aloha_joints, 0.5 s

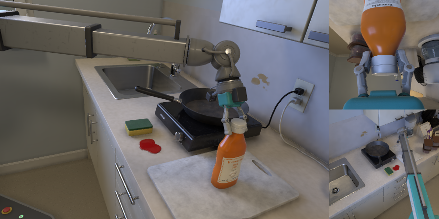R joints 77 224 224 -27 -74 -118, 183 -977 1101, -37 -37 -85, 70 -71 0, 39. Torso joints 767. Camera -381 -942 1408, 86 25 -45, 32 -94 9
[1.348, 0.224, 0.224, -0.478, -1.287, -2.060, 0.56, 0.767]

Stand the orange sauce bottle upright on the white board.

[1.353, 0.225, 0.225, -0.473, -1.287, -2.066, 0.52, 0.766]
